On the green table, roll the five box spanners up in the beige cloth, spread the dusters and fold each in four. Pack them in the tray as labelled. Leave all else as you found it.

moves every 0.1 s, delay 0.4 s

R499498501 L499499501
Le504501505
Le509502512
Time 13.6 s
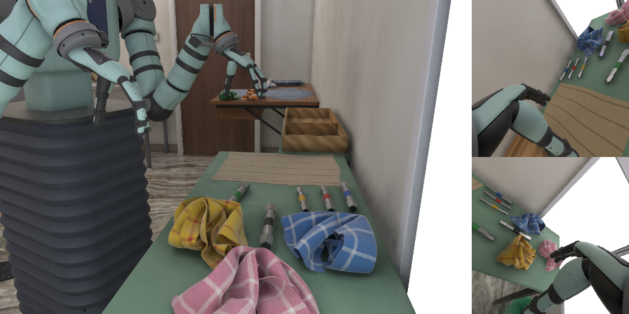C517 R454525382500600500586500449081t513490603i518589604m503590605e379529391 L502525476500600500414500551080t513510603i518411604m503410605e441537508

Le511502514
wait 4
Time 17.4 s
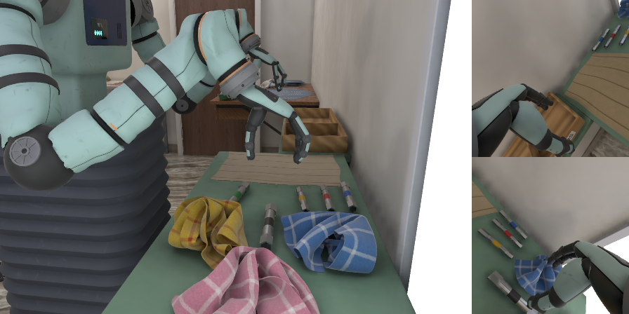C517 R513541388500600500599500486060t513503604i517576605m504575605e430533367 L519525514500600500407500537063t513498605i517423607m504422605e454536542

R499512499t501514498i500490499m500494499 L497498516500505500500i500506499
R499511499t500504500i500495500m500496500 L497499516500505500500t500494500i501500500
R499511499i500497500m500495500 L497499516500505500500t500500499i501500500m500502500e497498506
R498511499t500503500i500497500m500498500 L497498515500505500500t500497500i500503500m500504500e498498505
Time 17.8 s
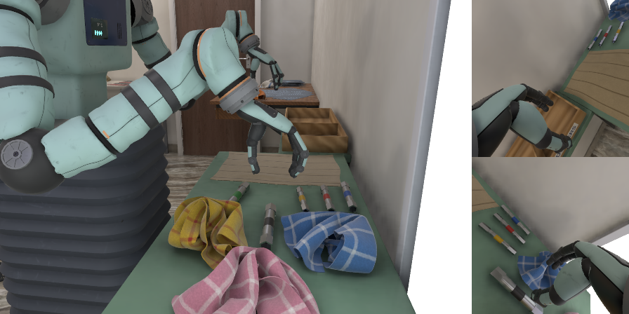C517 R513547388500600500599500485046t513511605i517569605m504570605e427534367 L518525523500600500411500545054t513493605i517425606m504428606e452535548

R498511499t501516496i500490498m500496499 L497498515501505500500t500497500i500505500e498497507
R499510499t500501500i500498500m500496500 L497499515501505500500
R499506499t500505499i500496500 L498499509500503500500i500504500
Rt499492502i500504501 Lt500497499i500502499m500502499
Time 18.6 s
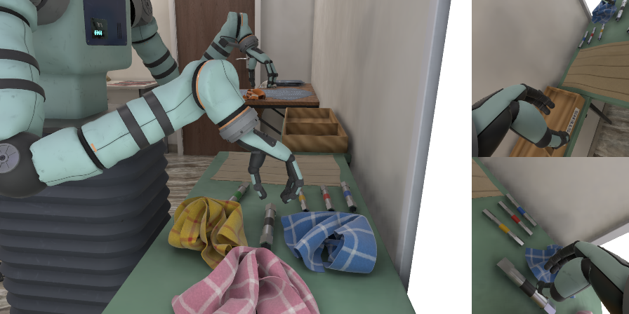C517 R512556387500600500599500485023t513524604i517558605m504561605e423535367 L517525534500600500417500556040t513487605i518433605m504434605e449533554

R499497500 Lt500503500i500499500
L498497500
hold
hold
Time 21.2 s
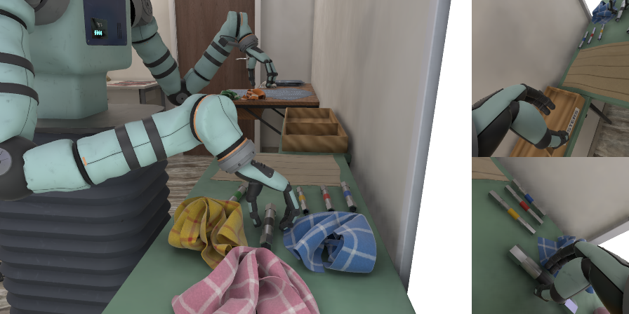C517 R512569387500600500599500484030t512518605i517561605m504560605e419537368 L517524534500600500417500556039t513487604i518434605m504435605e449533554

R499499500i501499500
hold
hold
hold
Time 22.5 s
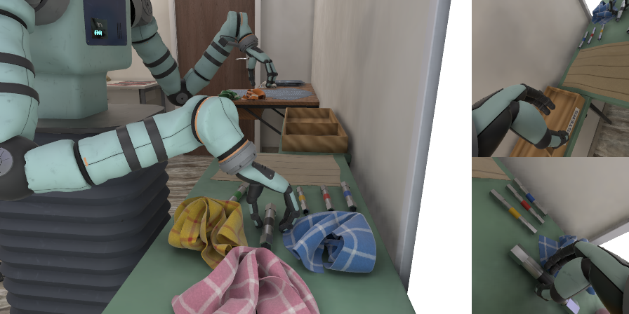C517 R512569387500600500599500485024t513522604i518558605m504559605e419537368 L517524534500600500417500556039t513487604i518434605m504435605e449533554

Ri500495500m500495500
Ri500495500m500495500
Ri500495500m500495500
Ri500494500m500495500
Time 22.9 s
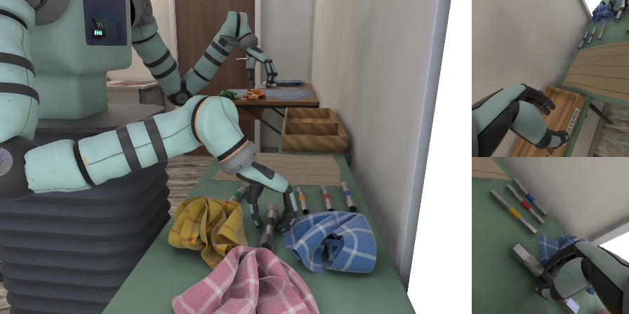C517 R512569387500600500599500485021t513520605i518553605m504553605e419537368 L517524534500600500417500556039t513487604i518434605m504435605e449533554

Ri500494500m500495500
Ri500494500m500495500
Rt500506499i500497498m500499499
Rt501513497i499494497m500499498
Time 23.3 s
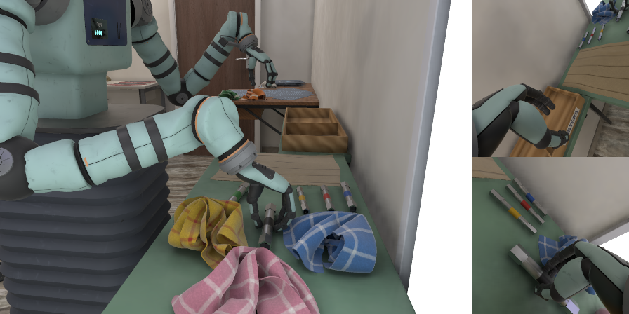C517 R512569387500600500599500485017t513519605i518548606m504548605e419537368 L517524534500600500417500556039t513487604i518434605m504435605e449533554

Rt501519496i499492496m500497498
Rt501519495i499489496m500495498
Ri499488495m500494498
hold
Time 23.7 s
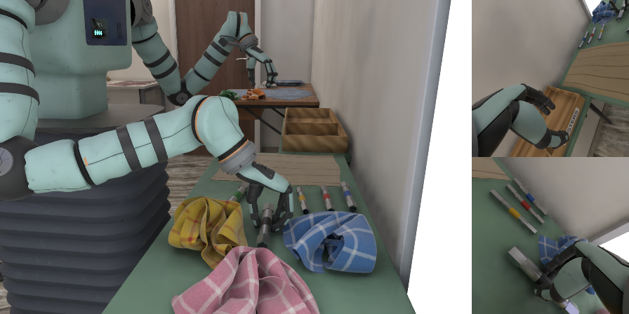C517 R512569387500600500599500485014t513520604i518546605m504547605e419537368 L517524534500600500417500556039t513487604i518434605m504435605e449533554

hold
R500494500
R500489500
R500487501
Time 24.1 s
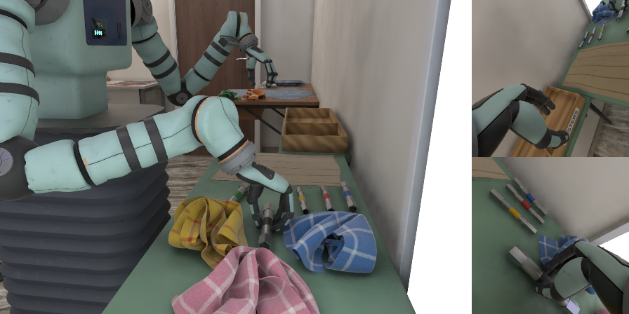C517 R512569387500600500599500485013t512521605i518545606m503546605e419537368 L517524534500600500417500556039t513487604i518434605m504435605e449533554

R500487503
R502485510
R505482518500500499500
R506481521
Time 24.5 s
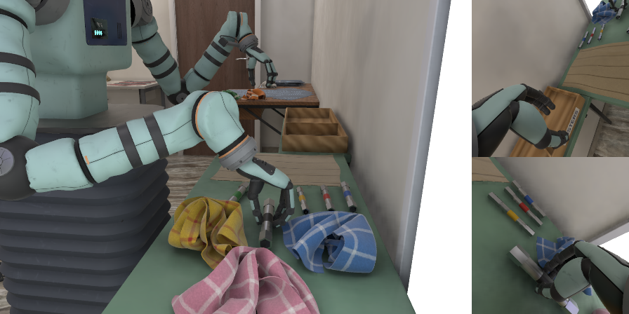C517 R512565388500600500599500485013t512521605i518545606m503546605e420536368 L517524534500600500417500556039t513487604i518434605m504435605e449533554

R506483524
R508489532
R511495540
R511499545
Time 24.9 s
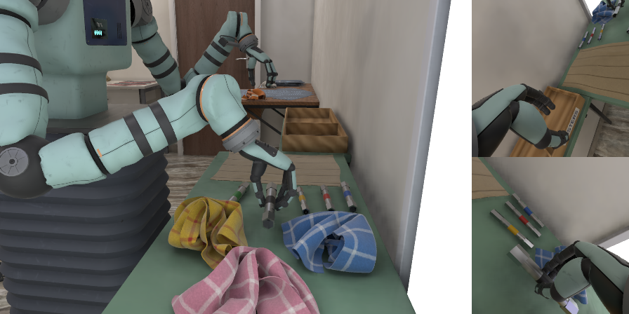C517 R514559394501600500599499485013t512521605i518545606m503546605e425537372 L517524534500600500417500556039t513487604i518434605m504435605e449533554

R511499546e521498525
R511499545e526492514
R511499544t503518495e531487506
R512499544e534483504
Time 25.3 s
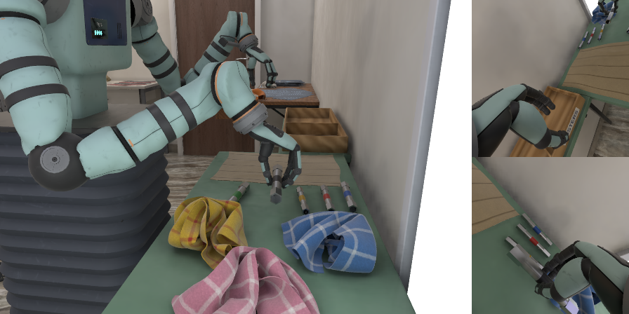C517 R519557411500600500599500484012t512521605i518545606m503546605e433539384 L517524534500600500417500556039t513487604i518434605m504435605e449533554

R512499544e536480507
R511499544e535478511
R511498543e529482522
R511498544e521486532
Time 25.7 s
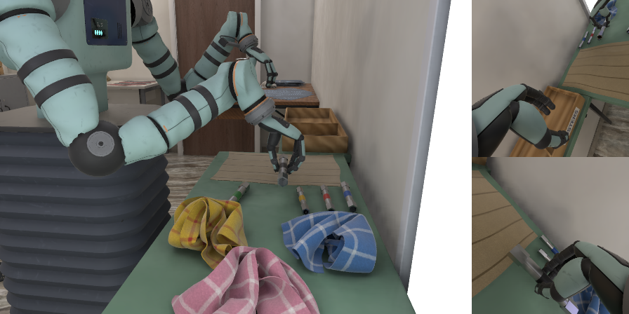C517 R526557434501600499599499484012t513521605i518545606m503546605e446533389 L517524534500600500417500556039t513487604i518434605m504435605e449533554

R511500543e517486535
R509504536e513487530
R507509528e510488524
R506511525e513485519
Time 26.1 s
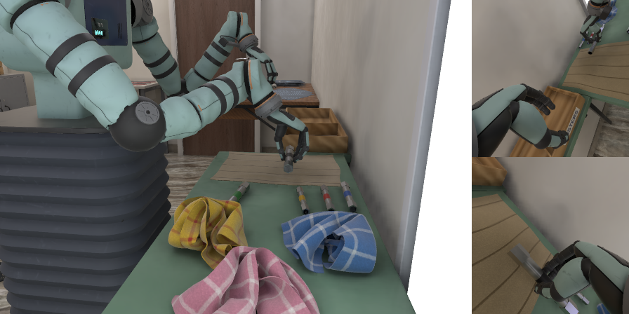C517 R531558452500600499599499484012t513521605i518545606m503546605e459526399 L517524534500600500417500556039t513487604i518434605m504435605e449533554

R505511523e515481516
R503509513e511486509
R501507503e506492502
R499507499e504496499
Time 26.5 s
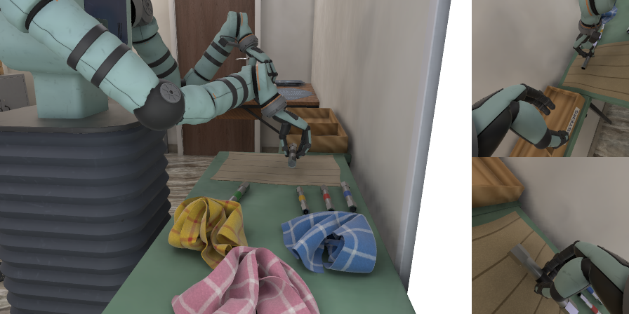C517 R535562466500600499599499485012t513521605i518545606m503546605e465519410 L517524534500600500417500556039t513487604i518434605m504435605e449532554

R499506498e503497499
R499503498e502498500
Rt501518495m501494497
hold
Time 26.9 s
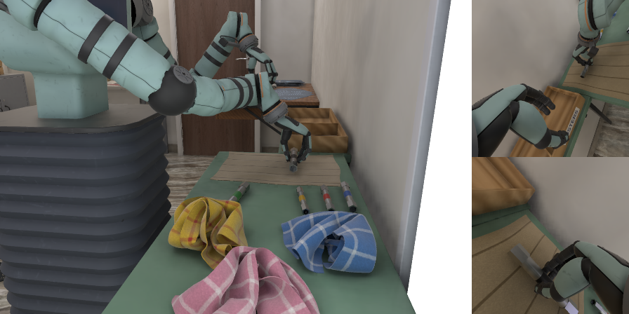C517 R536567470501600500599499485012t513521605i518545606m503546605e468515413 L517524534500600500417500556039t513487604i518434605m504435605e449533554

hold
hold
hold
R498498499
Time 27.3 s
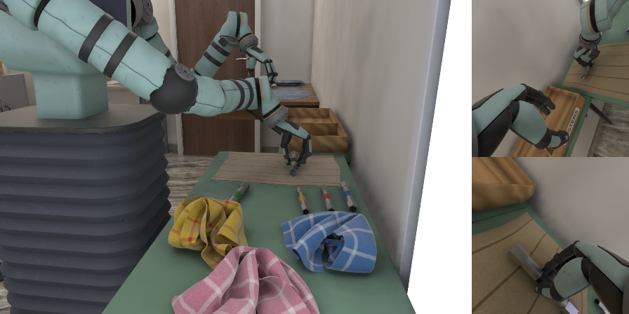C517 R536568470501600500599499485012t513521605i518545606m504546605e468515412 L517524534500600500417500556039t513487604i518434605m504435605e449533554

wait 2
R499500499501500501500
R499501499t501514497i499492497m500496498e503495500
R499500499t500505499i500497499m500498499e505493500
Rt500499500i500501500m500501500e504495500
Rt500499500i500501500m500501500
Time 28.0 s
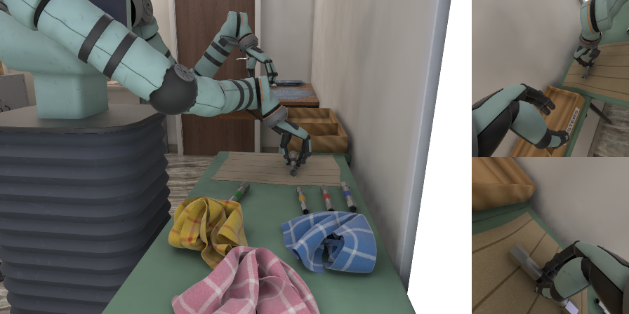C517 R535569470500600501599500485012t513521605i518545606m504546605e468515412 L517524534500600500417500556039t513487604i518434605m504435605e449533554

Rt500499500i500502500m500502500
Rt500498500i500502500m500503500
Rt500495500i500507500m500507500
Rt500494500i500513500m500512500
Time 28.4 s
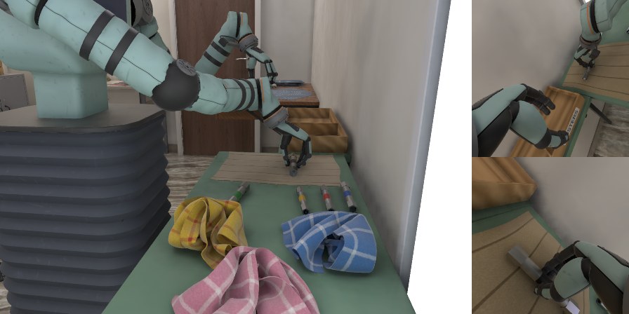C517 R536569470500600501599500485016t513519605i518547606m504548606e470513412 L517524534500600500417500556039t513487604i518434605m504435605e449532554

Rt500497500
Rt500501500m499506500
Rt500504500
hold
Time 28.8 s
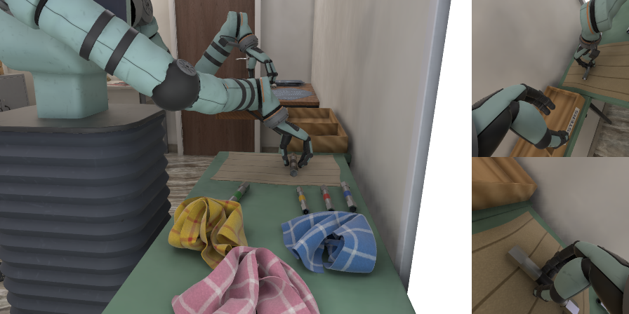C517 R536569470500600501599500485027t513515605i518554606m504555605e470513412 L517524534500600500417500556039t513487604i518434605m504435605e449532554

hold
hold
R498494499
R497489498499500500500
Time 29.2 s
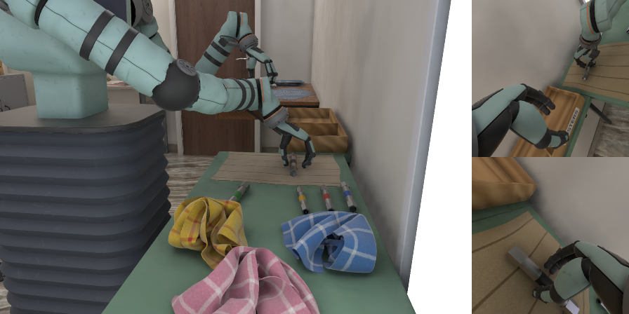C517 R536569470500600501599500485031t513517605i518561606m503561605e470513412 L517524534500600500417500556039t513487604i518434605m504435605e449532554

R497487498
R496486496
R487481484500502499500
R477478470500504499500e492513465
R473485464500504500500
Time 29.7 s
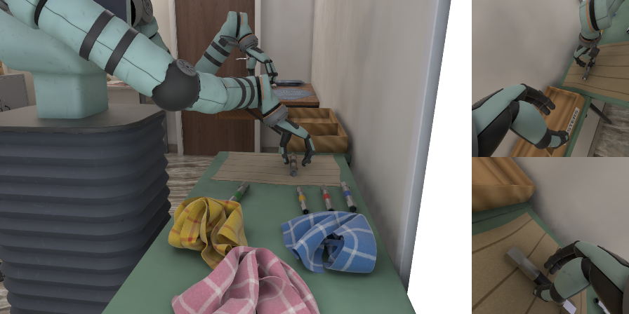C517 R535565469500600500599500485031t513517605i518561606m503561605e470513411 L517524534500600500417500556039t513487604i518434605m504435605e449532554

R473495463500504501500
R473500464499504501500
R473501465499504501500e480513470
R474501465500504500500
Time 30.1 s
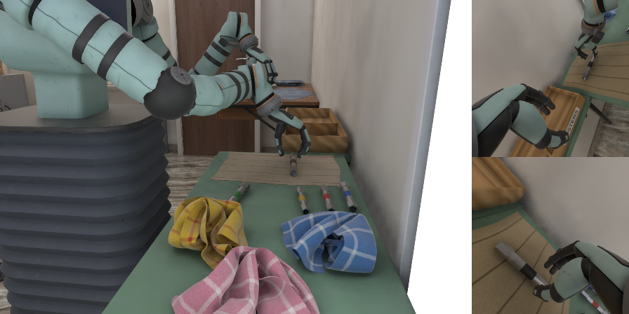C517 R529558461501600500598499481031t513518605i518561606m503561605e466518397 L517524534500600500417500556039t513487604i518434605m504435605e449533554

R474500465500504500500
R473500464499504501500
R473501464499503501500e476505471
R474501464499503501500e476502470
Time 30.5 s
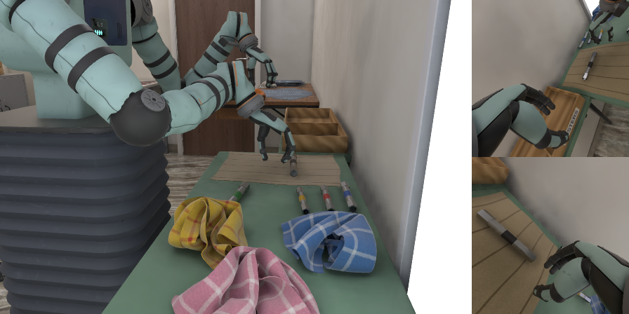C517 R517558445501600500597499475031t513518605i518561606m503561605e456525383 L517524534500600500417500556039t513487604i518434605m504435605e449533554

R475502466500504501500e475500472
R481510472500504500500
R487517479
R493516488
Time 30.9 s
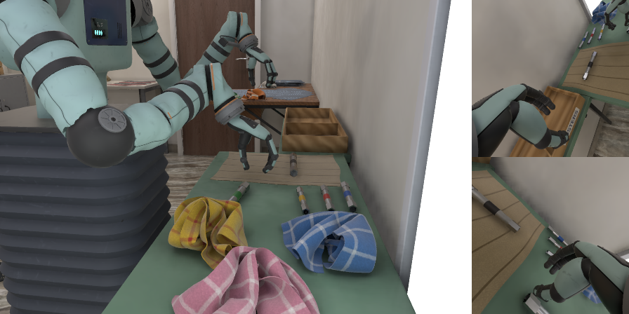C517 R506559429501600500596499471031t513518605i518561606m503561605e445528370 L517524534500600500417500556039t513487604i518434605m504435605e449533554

R498512496
R499510499
R499508500500501500500
R499504500
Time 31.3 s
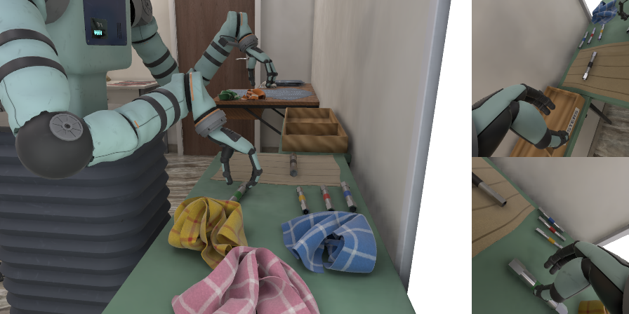C517 R498564418501600500594500467031t513518605i518561606m503561605e437527362 L517524534500600500417500556039t513487604i518434605m504435605e449533554

R499501500
hold
hold
hold
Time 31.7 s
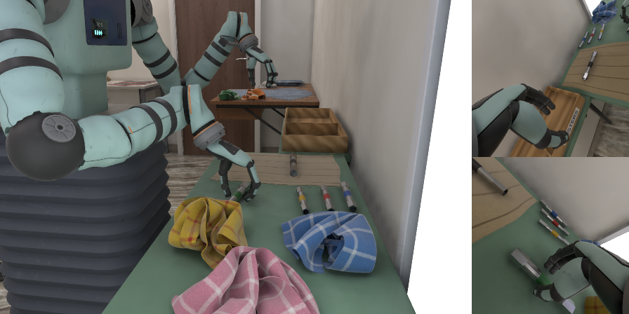C517 R498569418500600500594500466031t513518605i518561606m503561605e436527362 L517524534500600500417500556039t513487604i518434605m504435605e449533554

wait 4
R500499501t500507500i499493500m500494500
hold
R499498500t500507500i500492500m500494500
R499498500500500501500t500500499i500492499m500494499
Ri500492499m500494499
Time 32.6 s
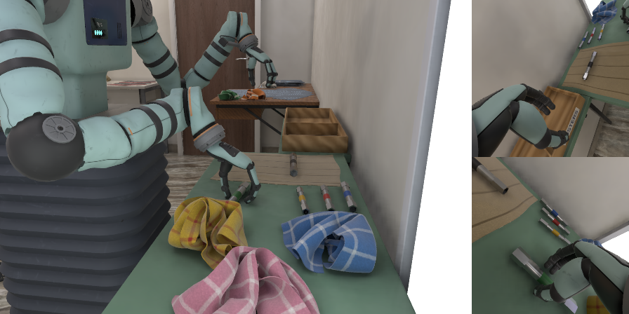C517 R499569418500600500594500466028t513519605i518559606m503559606e437528362 L517524534500600500417500556039t513487604i518434605m504435605e449533554

Ri500493500m500495500
Ri500500499m500496500
Ri500501499m500496500
Rm500495500
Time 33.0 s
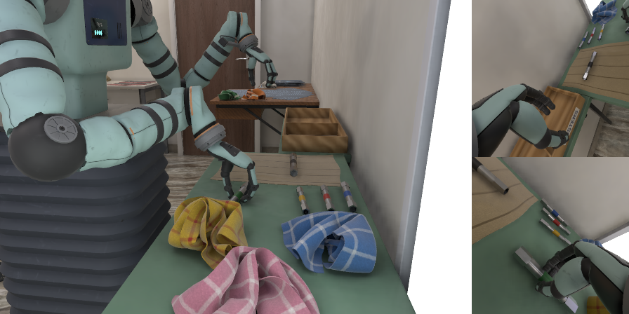C517 R499569419499600500594501466016t513523604i518550606m503551605e437528363 L517524534500600500417500556039t513487604i518434605m504435605e449533554

Rt501505500i500496500m500499500
R499499499t501511498i499492498m500498498
Rt502517495i499489496m500497497
Rt501517495m500495497
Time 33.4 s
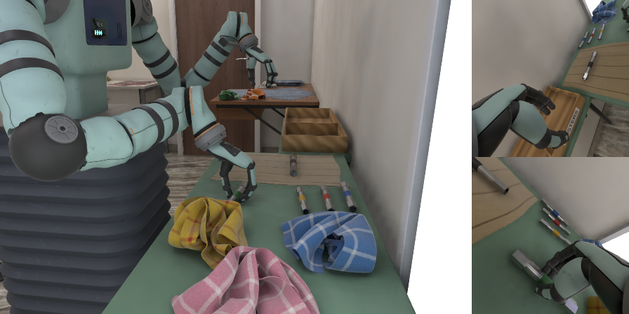C517 R499569419499600500594501466015t512521604i518549605m503547606e437528363 L517524534500600500417500556039t513487604i518434605m504435605e449533554

R499497500500500499500t501517495i499489496m501494498
R500490502500499497500
R502482505499498495500e506497500
R507481514498497493500
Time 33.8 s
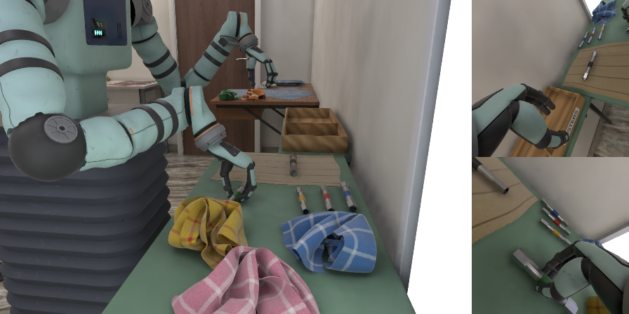C517 R499569418499600500594501466012t513523604i517547605m503547605e437528363 L517524534500600500417500556039t513487604i518434605m504435605e449533554

R512484524497496490500
R513486528496497489500
R514487528497497489500e518502522
R517492531498496490500e521498522
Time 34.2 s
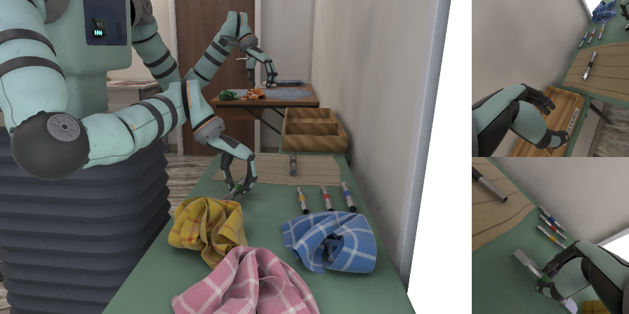C517 R501563423509600498595491470011t512523604i516546605m504547605e439527364 L517524534500600500417500556039t513487604i518434605m504435605e449533554

R519498534498496491500e522497526
R519499535498496491500e521496528
R520499536499496491500e520495528
R520500536499496491500e520493529
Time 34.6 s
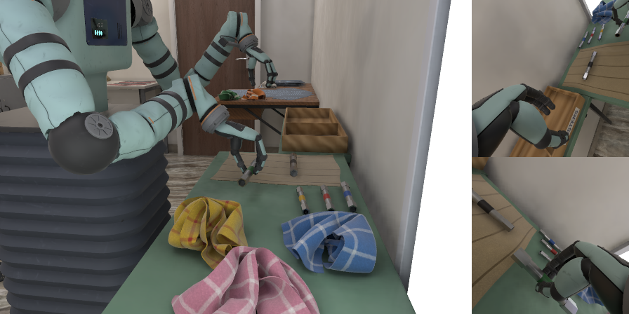C517 R508559435523597494594477474011t512523604i516546605m504547605e447529374 L517524534500600500417500556039t513487604i518434605m504435605e449533554

R520500535498496491500e519492529
R520499535499495491500e517490530
R519501535499495491500e515489531
R516507532499496493500e512490532
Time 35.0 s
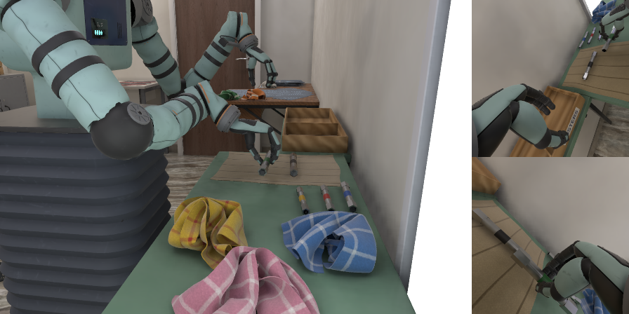C517 R518559451536593492591463481011t512523604i516546605m504547605e456526388 L517524534500600500417500556039t513487604i518434605m504435605e449533554

R512512527500497495500e507493529
R506510515
R501506504
R500505499501499500500
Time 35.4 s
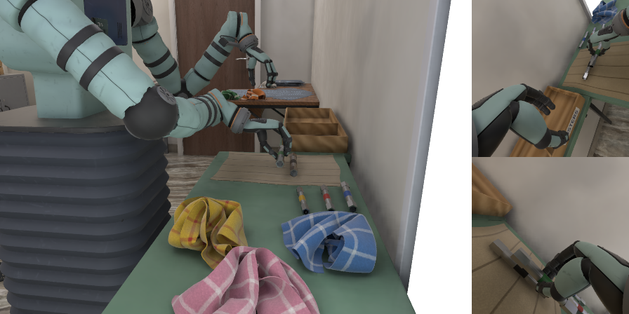C517 R528561467548587492587452487011t512523604i516546605m504547605e463522402 L517524534500600500417500556039t513487604i518434605m504435605e449532554

R500504498
hold
hold
R499499500
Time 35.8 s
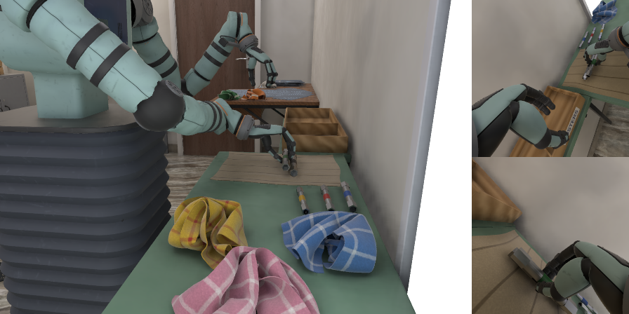C517 R530566471550586494586450489011t512523604i516546605m504547605e463522407 L517524534500600500417500556039t513487604i518434605m504435605e449532554

hold
hold
Rt500514497i500491497m500496498
Rt500505499i500497499m500498499
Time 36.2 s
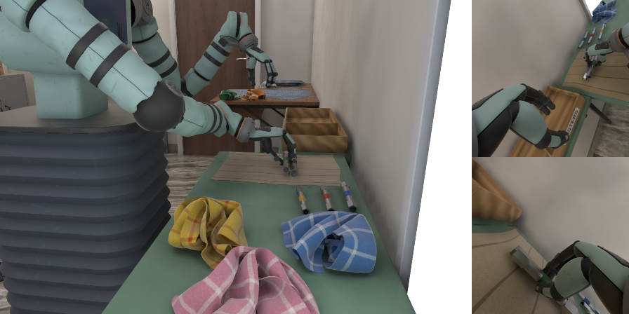C517 R530566471550586494586450489011t512523604i516546605m504547605e463522407 L517524534500600500417500556039t513487604i518434605m504435605e449532554

Rt500499500i500501500m500501500
hold
Rt500499500i500502500m500502500
Rt500498500i500502500m500503500
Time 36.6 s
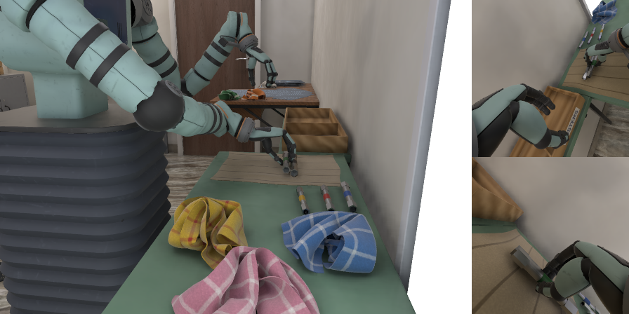C517 R530566471550586494586450489013t512522605i516546606m504547605e463522407 L517524534500600500417500556039t513487604i518434605m504435605e449532554

Rt500496500i500506500m500507500
Ri500510500m500510500
Rt501499500i501509500
Rt501502500
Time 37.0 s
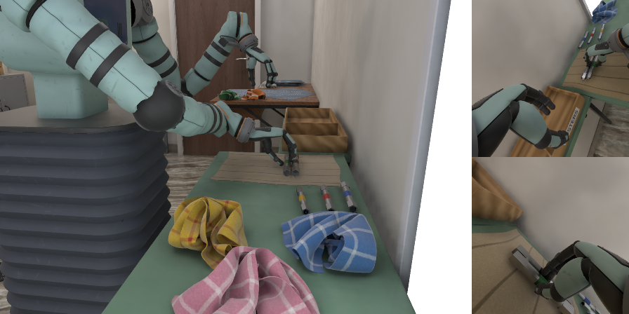C517 R530566471550586494586450489016t512520605i516548605m504549605e463522407 L517524534500600500417500556039t513487604i518434605m504435605e449532554

Ri501502500
Rt500502500
Rm499500500
hold
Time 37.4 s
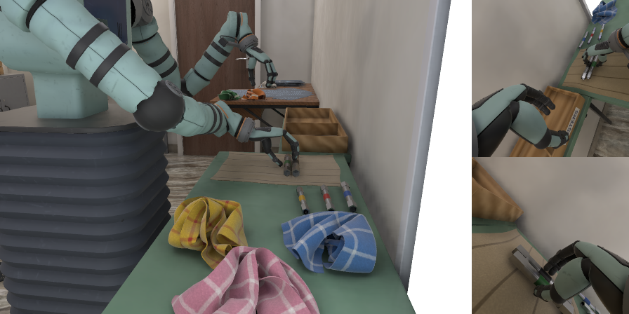C517 R530566471550586494586450489028t513519605i517558605m504559605e463522407 L517524534500600500417500556039t513487604i518434605m504435605e449532554

hold
R496494499500500501500
R494489499500500502500
R496486496500500503500
R498484493500501505500
R500484492501501506500
R502485490501501506500e506495490
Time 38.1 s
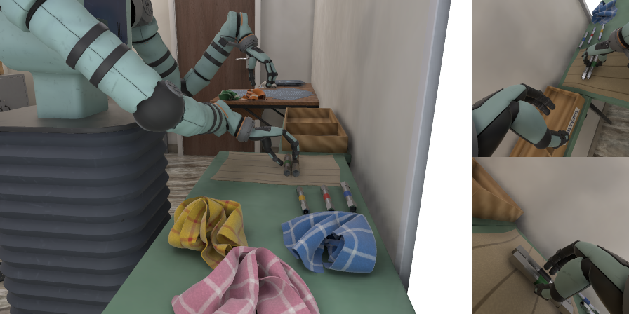C517 R529564471548587494587451489027t513520605i518559605m503559605e463522406 L517524534500600500417500556039t513487604i518434605m504435605e449532554

R509491478501501506500e508492481
R517497466501501508500e508489473
R520499460501501509500e508487471
R520500459501500509500e507486472
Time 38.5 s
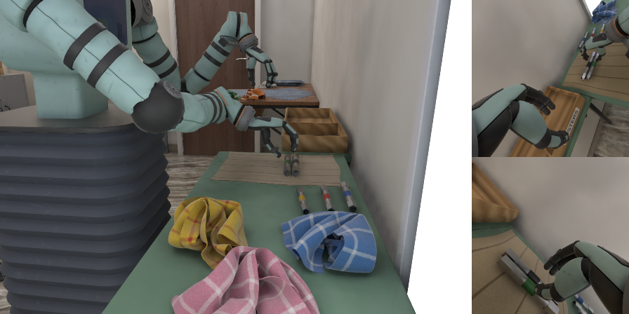C517 R528559468542591495590458488027t513520605i518559605m503559605e464521402 L517524534500600500417500556039t513487604i518434605m504435605e449533554

R521500459501501508500e506485474
R521500460502501508500
R521500460502501509500
R521500460501501509500
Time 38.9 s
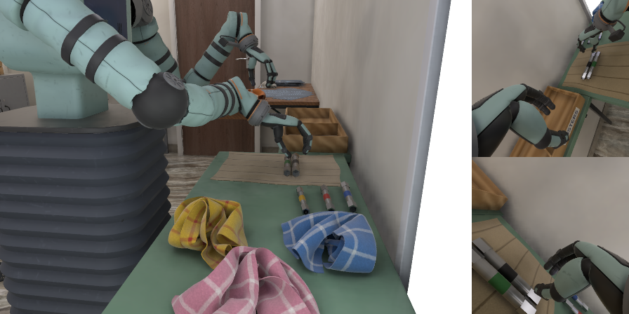C517 R536558453530595495594470486027t513520605i518559605m503559605e468516390 L517524534500600500417500556039t513487604i518434605m504435605e449533554

R521500460501501509500
R520501461502501508500
R517508466501500506500
R512516474501500505500e504494501
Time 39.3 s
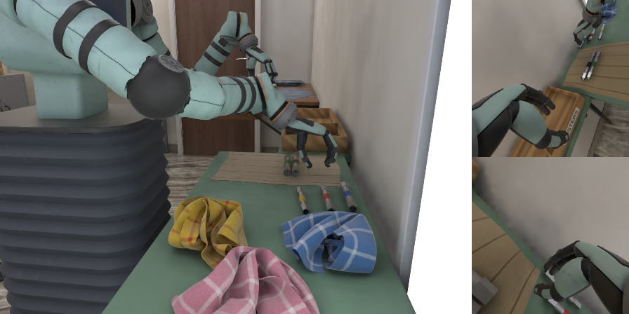C517 R545559436517599497597483484027t513520605i518559605m503559605e470509380 L517524534500600500417500556039t513487604i518434605m504435605e449533554

R507514486e503497504
R502509496
R499508499
R498508500
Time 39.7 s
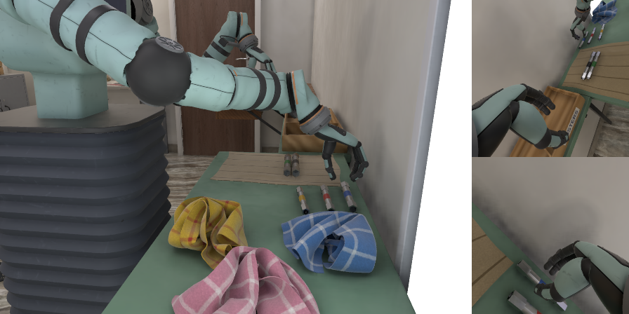C517 R553563420505600499599495484027t513520605i518559605m503559605e472505378 L517524534500600500417500556039t513487604i518434605m504435605e449533554

hold
R499500499
hold
hold
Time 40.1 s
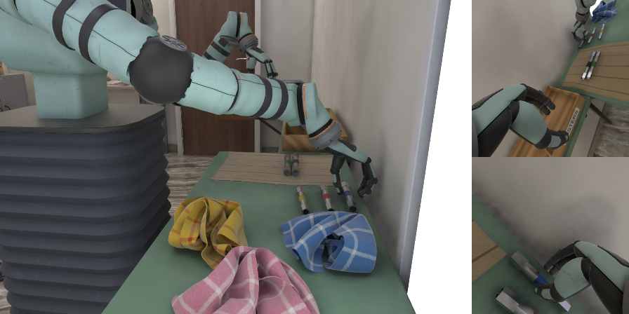C517 R555568418504600499599496483027t513520605i518559605m503559605e471506379 L517524534500600500417500556039t513487604i518434605m504435605e449533554

Rt500503500i500497500m500497500
Rt500506500i500495500m500495500
Ri500494500m500495500
Rt500505500i500494500m500495500
Rt500505500i500494500m500495500
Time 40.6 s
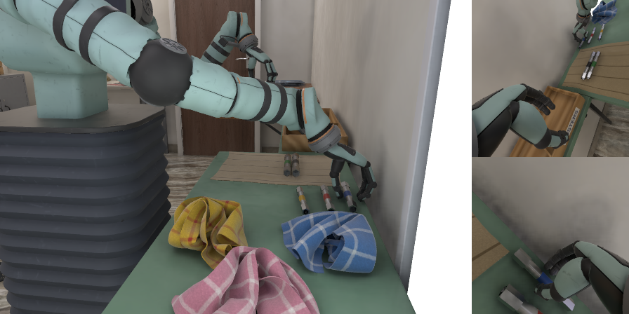C517 R555569418504600499599496483025t513520605i518558605m503558605e471506380 L517524534500600500417500556039t513487604i518434605m504435605e449532554

Rt500505500i500494500m500494500
Rt500501500i500499500m500494500
Rt500506498i500496498m500499499
Rt501512496i500492497m501498498
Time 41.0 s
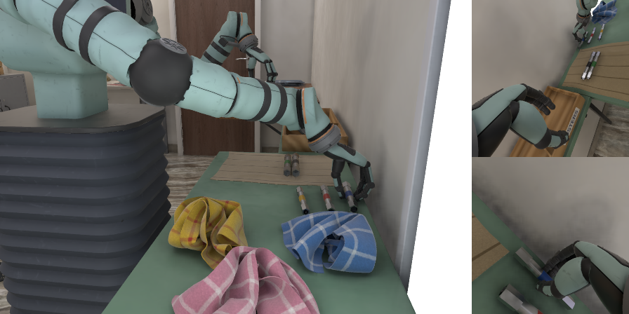C517 R555569418504600499599496483013t513526605i518551606m503552606e471506380 L517524534500600500417500556039t513487604i518434605m504435605e449532554

Rt502518494i499489496m501496497
Rt502518494i499489496
Rm500494498
hold
hold
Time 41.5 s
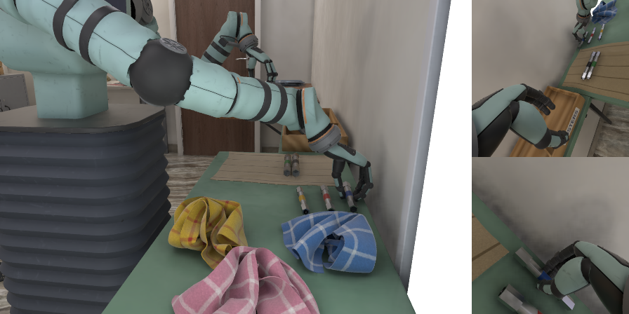C517 R555569418504600499599496483011t513527605i518549606m503550605e471506380 L517524534500600500417500556039t513487604i518434605m504435605e449533554

R497489501
R494480504500500498500
R490480510499499495500
R486483517499499493500
R484484520499500493500
R483486522499499493500
